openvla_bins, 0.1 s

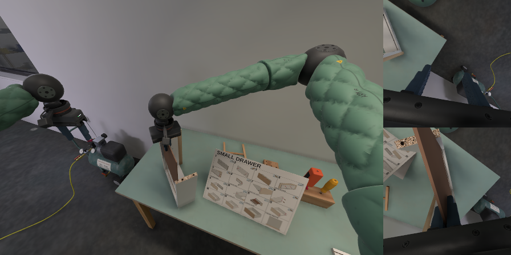R -104 86 581, -4 74 68, -91 26 -33, 3. L -465 40 555, 0 78 62, -100 0 0, 62. Base. Camera 802, 0 -78 -62

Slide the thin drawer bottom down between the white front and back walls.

128 138 137 128 128 128 1 128 128 128 128 128 128 143 128 128 128
